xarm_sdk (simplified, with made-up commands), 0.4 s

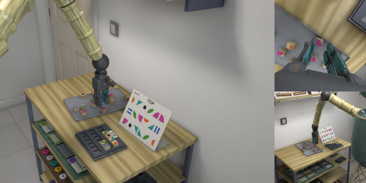R 710 -322 72, 0 0 -100, -93 37 0, 34. Base. Camera -411 -934 825, 83 30 -47, 36 -93 4
arm.set_servo_cartesian([710.2, -321.6, 72.0, -179.9, -0.1, -111.6])
arm.set_gripper_position(258)
base.move(0.0, 0.0, 0.0)

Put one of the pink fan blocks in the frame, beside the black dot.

arm.set_servo_cartesian([718.6, -317.8, 63.1, -179.5, 0.2, -111.4])
base.move(0.1, 0.0, 0.0)
